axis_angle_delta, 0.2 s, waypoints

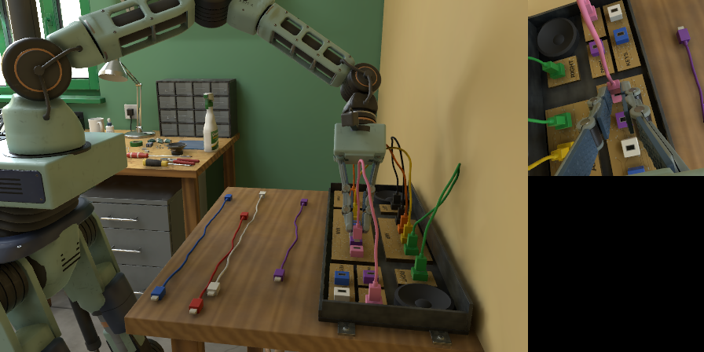R 606 37 76, 0 -58 -82, -100 -1 0, 15. Base. Camera 567 -712 384, -17 94 -29, 98 17 -1

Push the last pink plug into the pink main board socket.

position: 0.1 0.2 -1.0; rotation: -0.98 -0.15 0.14 0.5; gripper: 0.0
base: 0.0 0.0 0.0
